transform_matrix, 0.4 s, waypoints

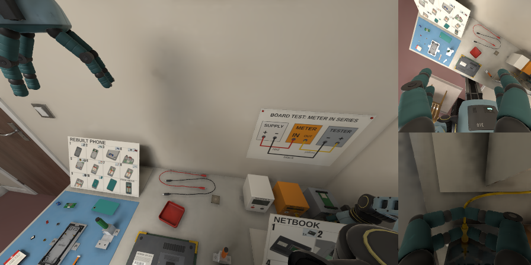R 119 -669 845, 0 0 -100, 46 89 0, 0, tips 19 -5 107, 19 6 107, -19 10 108, -19 -10 107. L 468 122 1465, 0 0 -100, 0 -100 0, 112, tips 19 66 131, 19 -66 131, -19 -66 131, -19 66 131. Base. Camera 130 -29 1544, 75 -27 -61, -34 -94 0
right matrix: -0.886 0.464 0.003 0.119 0.464 0.886 -0.003 -0.669 -0.004 -0.001 -1.000 0.845; gripper: 0.000; thumb: 0.019 -0.005 0.107; index: 0.019 0.006 0.107; middle: -0.019 0.010 0.108; ring: -0.019 -0.010 0.107
left matrix: 1.000 0.001 0.002 0.468 0.001 -1.000 0.000 0.122 0.002 0.000 -1.000 1.465; gripper: 0.112; thumb: 0.019 0.066 0.131; index: 0.019 -0.066 0.131; middle: -0.019 -0.066 0.131; ring: -0.019 0.066 0.131
base: 0.000 0.000 0.000

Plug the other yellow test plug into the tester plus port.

right matrix: -0.885 0.465 0.000 0.116 0.465 0.885 0.000 -0.666 0.000 0.000 -1.000 0.845; thumb: 0.019 0.002 0.102; index: 0.019 -0.005 0.098; middle: -0.019 -0.002 0.099; ring: -0.019 0.002 0.098
left matrix: 1.000 0.001 -0.001 0.472 0.001 -1.000 0.001 0.120 -0.001 -0.001 -1.000 1.464
base: 0.000 0.000 0.002
